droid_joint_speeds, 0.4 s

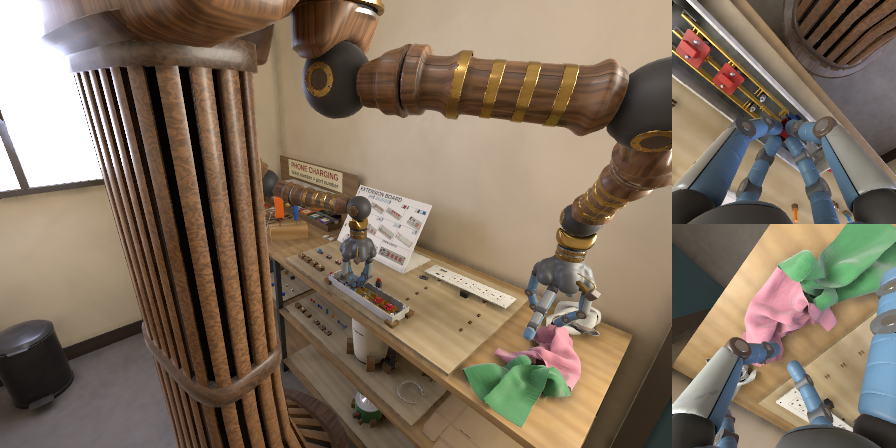R joints 82 89 -128 93 86 -52 -64, 502 -648 132, 0 0 -100, 22 97 0, 23, tips 0 -21 179, 146 0 158, 0 21 179, -142 0 161. L joints 27 43 -107 106 40 -90 75, 417 -72 57, 0 0 -100, -98 20 0, 15, tips 0 16 179, 17 0 179, 0 -18 179, -17 0 179. Torso joints 510. Camera -393 -626 677, 72 58 -37, 63 -78 0

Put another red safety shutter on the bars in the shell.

[0.00, 0.00, 0.00, 0.00, 0.00, 0.00, 0.00, 0.88, 0.000, 0.000, 0.000, 0.000, 0.000, 0.000, 0.000, 0.000, 0.000, 0.000, 0.000, 0.000, 0.01, 0.01, 0.01, 0.04, 0.01, -0.04, 0.01, 1.00, 0.000, 0.000, 0.000, 0.000, 0.000, 0.000, 0.000, 0.000, 0.000, 0.000, 0.000, 0.000, 0.000]
